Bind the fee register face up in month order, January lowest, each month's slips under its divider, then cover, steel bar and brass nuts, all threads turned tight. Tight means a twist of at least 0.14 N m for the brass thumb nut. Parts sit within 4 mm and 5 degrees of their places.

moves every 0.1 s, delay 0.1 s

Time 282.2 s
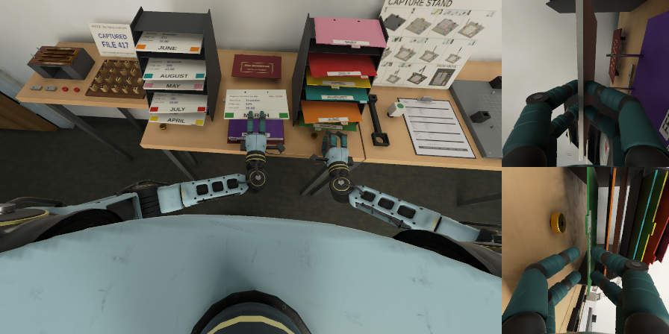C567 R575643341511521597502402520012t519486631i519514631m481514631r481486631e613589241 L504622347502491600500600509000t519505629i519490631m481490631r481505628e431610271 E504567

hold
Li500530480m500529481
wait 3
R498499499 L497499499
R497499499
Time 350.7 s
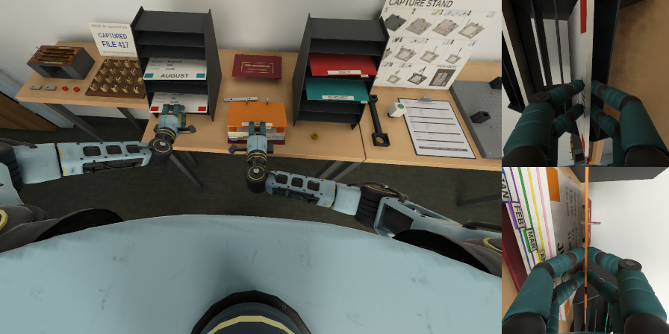C567 R505633346501519598499402519000t519495630i519507631m481506631r481494630e575606268 L430635365500528596500596472001t519509631i519492631m481492631r481509631e385570276 E504567

Rt500511495i500479488m500479488r500517491
R501499499499500500500t500504499i500492497m500493497r500506498 Lt500483491
R501500499497500500500t500499500i500501500m500501500r500499500 L501499498501501501500
R501500499495500501500t500497500i500503500m500503500r500497500 L500498493502501501500
R501500499493500501500t500495499i500505499m500505499r500495499 L498498485504501500500
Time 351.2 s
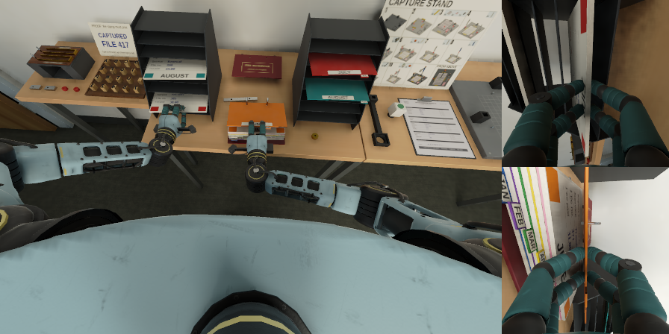C567 R505633346501520598499402520000t519494631i519508631m481508631r481493630e575606268 L431635365500527596500596473000t519509630i519492631m481492631r481509631e385570276 E504567

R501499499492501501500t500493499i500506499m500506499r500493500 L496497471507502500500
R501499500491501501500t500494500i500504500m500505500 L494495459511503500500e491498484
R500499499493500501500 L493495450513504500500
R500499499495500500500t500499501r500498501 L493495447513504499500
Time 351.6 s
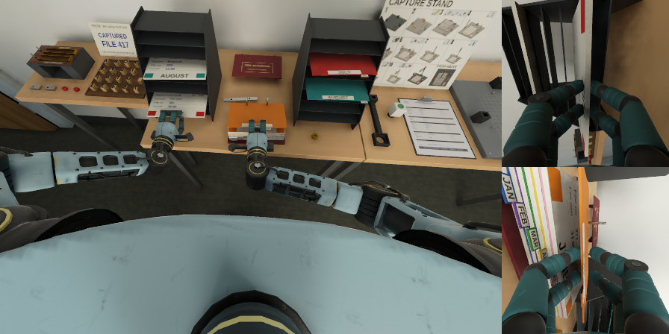C567 R505634346502529596500404529011t519487630i519514631m481513631r481487630e575606269 L429634357502520598499598480000t519508630i519492631m481492630r481509631e383570272 E504567

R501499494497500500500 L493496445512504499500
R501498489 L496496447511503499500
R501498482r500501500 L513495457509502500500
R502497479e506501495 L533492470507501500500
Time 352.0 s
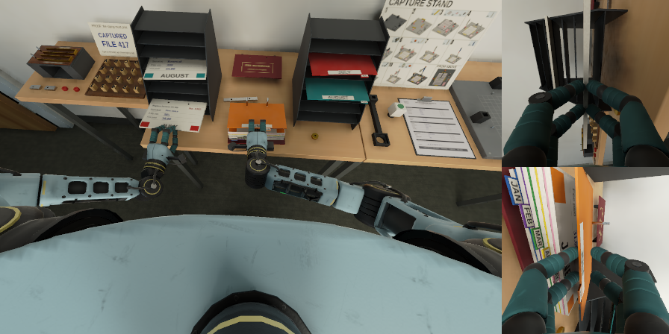C567 R505634345501534594500406534013t519485631i519514631m481514631r481485631e576606268 L427632339507506600499600494000t519508630i519492631m481492630r481508631e380569265 E504567

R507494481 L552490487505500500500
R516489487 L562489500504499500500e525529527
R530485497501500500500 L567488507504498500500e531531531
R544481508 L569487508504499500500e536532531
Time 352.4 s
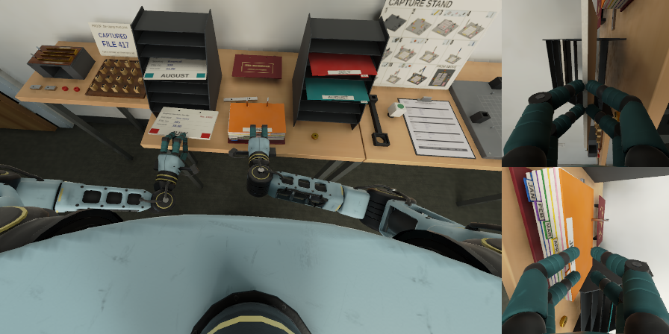C567 R507632339501534594500406534013t519486631i519514631m481514631r481485631e580606267 L441630332507500600500600500000t519508630i519492631m481492631r481508631e384576269 E504567

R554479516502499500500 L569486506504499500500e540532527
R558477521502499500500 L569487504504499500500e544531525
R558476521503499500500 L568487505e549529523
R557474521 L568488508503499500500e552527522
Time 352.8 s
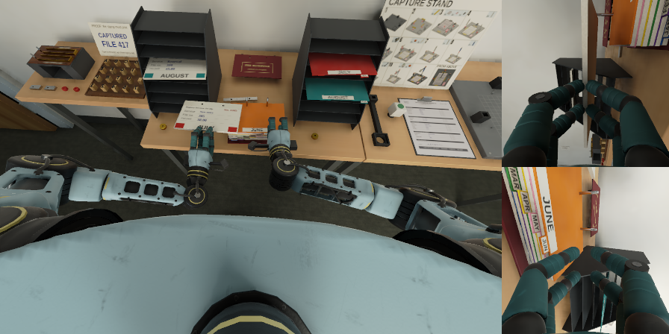C567 R523625343500533594500406533013t519486631i519514631m481514631r481485631e594599265 L464625335505496600499600504000t519508630i519492631m481492631r481508630e397587279 E504567

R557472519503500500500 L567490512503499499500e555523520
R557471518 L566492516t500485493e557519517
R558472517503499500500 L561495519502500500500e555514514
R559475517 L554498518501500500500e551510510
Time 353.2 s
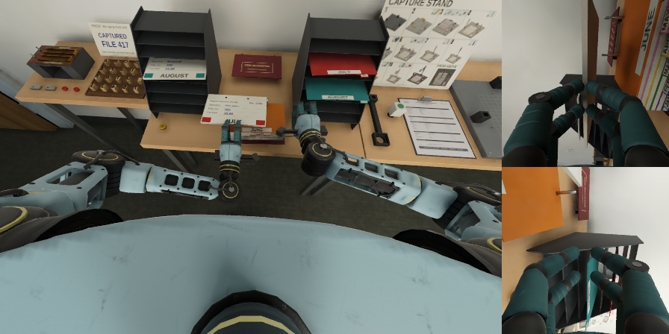C567 R543616350500531595500405531013t519486631i519514631m481514631r481485631e609588261 L488622339503492600500600508000t519508630i519492631m481492631r481508630e416596286 E504567

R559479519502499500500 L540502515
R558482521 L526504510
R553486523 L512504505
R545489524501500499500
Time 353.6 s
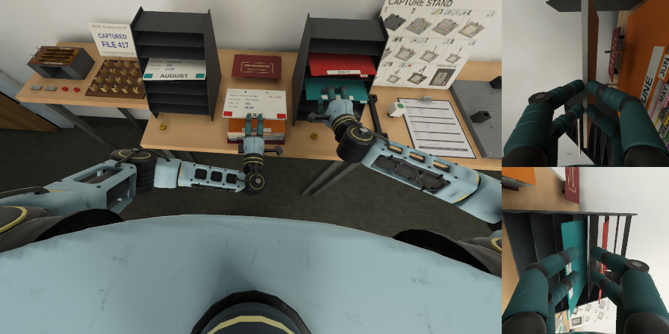C567 R563608357498529596500404529013t519486631i519514631m481514631r481485631e619575255 L503622345502491600500600509000t519508630i519492631m481492631r481508630e431599288 E504567

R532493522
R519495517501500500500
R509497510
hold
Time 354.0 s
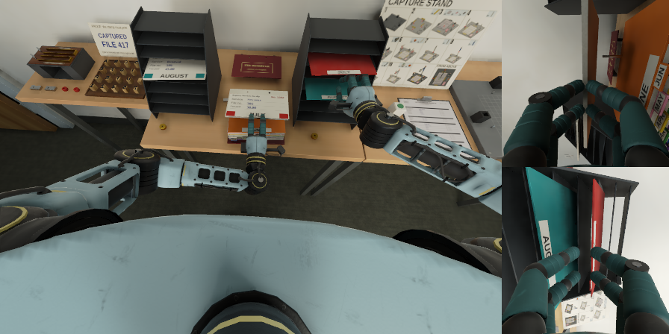C567 R576606365498528596500404528013t519486631i519514631m481514631r481485631e621570253 L504623346503491600500600509000t519508630i519492631m481492631r481508630e432599288 E504567

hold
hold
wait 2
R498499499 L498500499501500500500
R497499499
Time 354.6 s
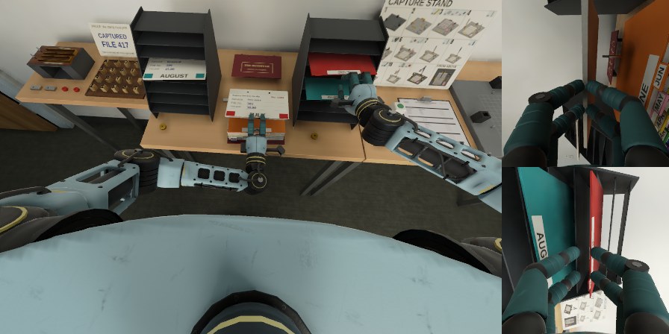C567 R577606366498528596500404528013t519486631i519514631m481514631r481485631e621570253 L504623346503491600500600509000t519508630i519492631m481492631r481508630e432599288 E504567

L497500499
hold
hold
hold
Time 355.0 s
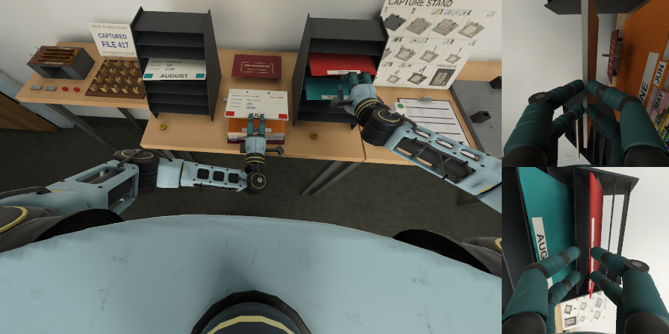C567 R576606366498528596500404528013t519486631i519514631m481514631r481485631e621570254 L504623346503491600500600509000t519508630i519492631m481492631r481508630e431599288 E504567

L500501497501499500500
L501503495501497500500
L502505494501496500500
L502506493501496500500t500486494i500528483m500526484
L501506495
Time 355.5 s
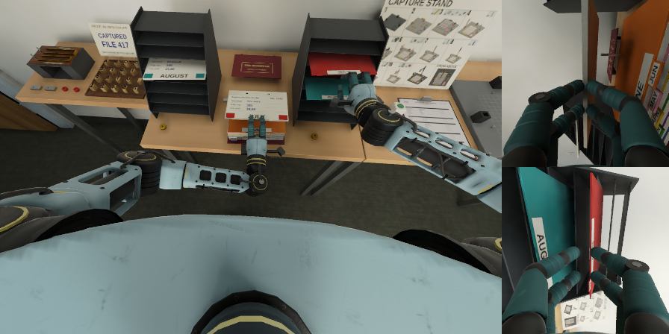C567 R576606366498528596500404528013t519486631i519514631m481514631r481485631e621570254 L504624345500490600499600510000t519508630i519492631m481492631r481508630e433600287 E504567

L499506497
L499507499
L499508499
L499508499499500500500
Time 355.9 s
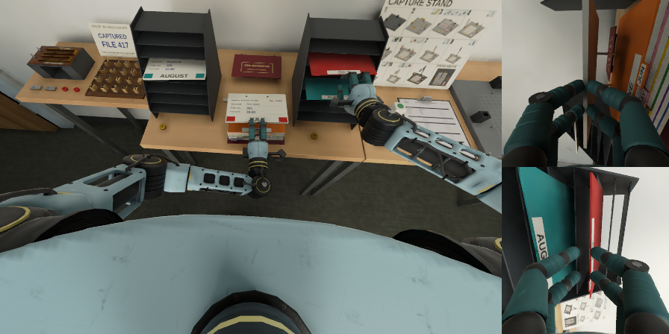C567 R576606366498528596500404528013t519486631i519514631m481514631r481485631e621570254 L505627344498490599499599510000t519508630i519492631m481492631r481508631e435602286 E504567

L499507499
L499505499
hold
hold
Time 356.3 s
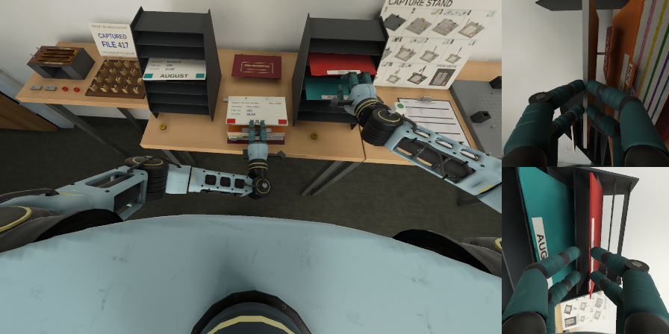C567 R576606366498528596500404528013t519486631i519514631m481514631r481485631e621570254 L505630344498491600499600509000t519508630i519492631m481492631r481508631e436602285 E504567

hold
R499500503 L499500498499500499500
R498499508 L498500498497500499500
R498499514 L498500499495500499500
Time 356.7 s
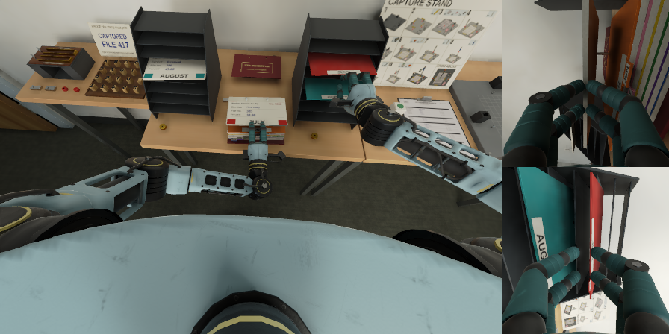C567 R576606367498528596500404528013t519486631i519514631m481514631r481485631e621571254 L505630344498492600499600508000t519508630i519492631m481492631r481508631e436602285 E504567

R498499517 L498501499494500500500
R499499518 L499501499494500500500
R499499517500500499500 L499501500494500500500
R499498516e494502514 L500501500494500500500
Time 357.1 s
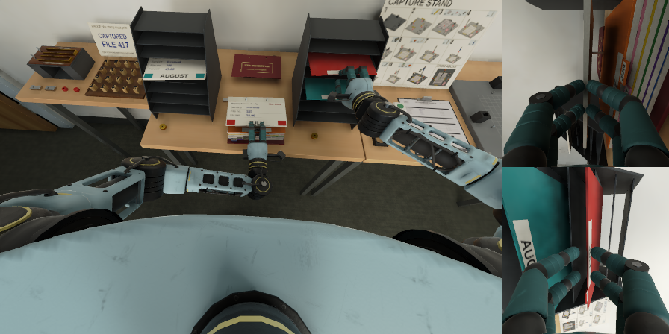C567 R576606373498528596500404528013t519486631i519514631m481514631r481485631e619573258 L504631343498499600499600501000t519508630i519493631m481492631r481508631e435602285 E504567

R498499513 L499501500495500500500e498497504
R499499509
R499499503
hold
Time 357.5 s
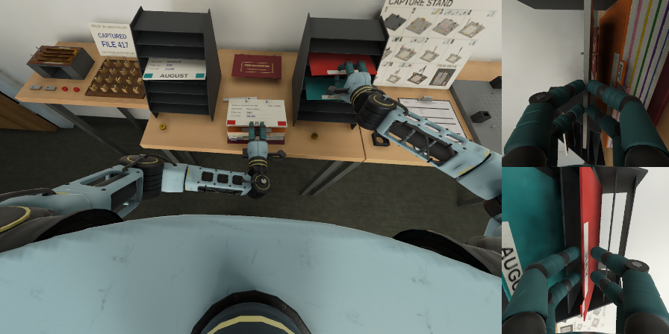C567 R576606378498528596499404528013t519486631i519514631m481514631r481485631e617573261 L504631344499505600499600495000t519509630i519493631m481492631r481508631e434601286 E504567

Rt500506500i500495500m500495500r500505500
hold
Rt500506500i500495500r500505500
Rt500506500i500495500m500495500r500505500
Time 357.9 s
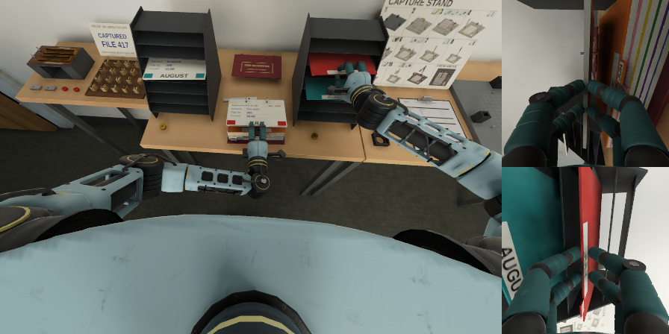C567 R576606378498528596499404528004t519490631i519511631m481511631r481489631e617573262 L504631344499505600499600495000t519509630i519493631m481492631r481508631e434601286 E504567

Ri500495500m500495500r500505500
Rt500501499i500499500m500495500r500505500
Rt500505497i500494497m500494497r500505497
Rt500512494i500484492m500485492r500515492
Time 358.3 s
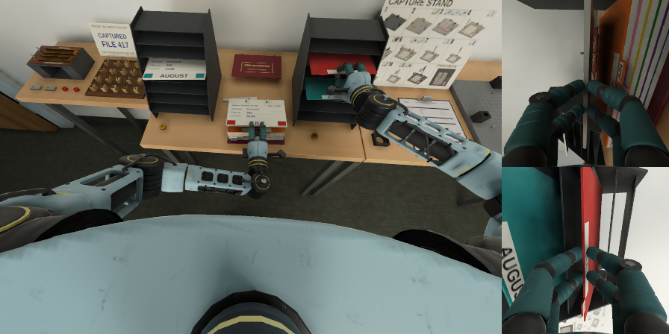C567 R576606378498528596499404528001t519492632i519509632m481508632r481492632e617573262 L504631344499505600499600495000t519509630i519493631m481492631r481508631e434601286 E504567

Rt500518490i500475485m500476485r500524485
Rt500519490i500474485m500475485r500525485
Rt500518490i500475485
hold
L499499499500500500500t500488495i500521488m500520489r500480489
L499499499498500500500t500496499i500507497m500507497r500493497
L499499499495500500500t500501500i500499500m500499500r500501500
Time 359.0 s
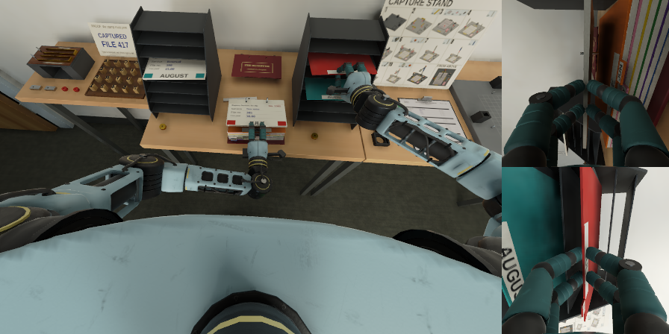C567 R576606378498527596499404527000t519494631i519507630m481507630r481494631e617573262 L504631344499505600499600495000t519509631i519492631m481492631r481508631e434601286 E504567

L499500499492500499500t500503500i500497500m500497500r500503500
L499500500490500499500t500504500i500496500m500496500r500504500
L499500500489500499500
L499500500488500500500t500502500
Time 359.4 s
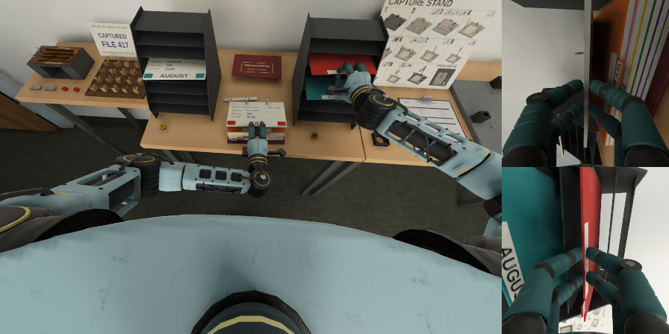C567 R576606378498527596499404527000t519494631i519507630m481507630r481494631e617573262 L504632344499515599500599485007t519512631i519489631m481489631r481512631e432601286 E504567

L499500500488500500500r500501500
R499499498 L499500500488500500500t500501499r500501499
R498499494502501500500 L500500500490500499500
R497498486504501500500 L500500499492500499500r500500499
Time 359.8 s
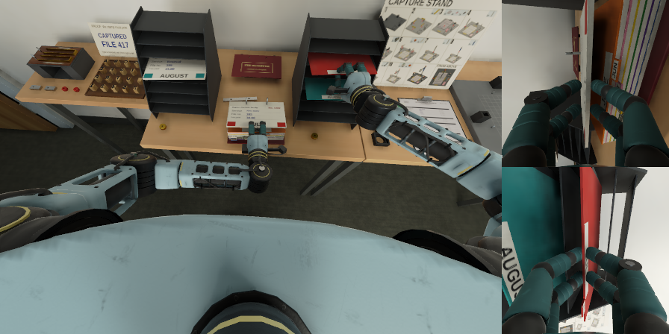C567 R576606378498527596499404527000t519494631i519507630m481507630r481494631e617573262 L504632344499529596500596471011t519514631i519487632m481487631r481514631e431600286 E504567

R495497474507502500500 L499500494
R493495462510504500500 L499499488498500500500r500499500
R491494453512504500500 L499498482t500499500e499501498
R490494449513505500500 L498496479i500499499e499501498
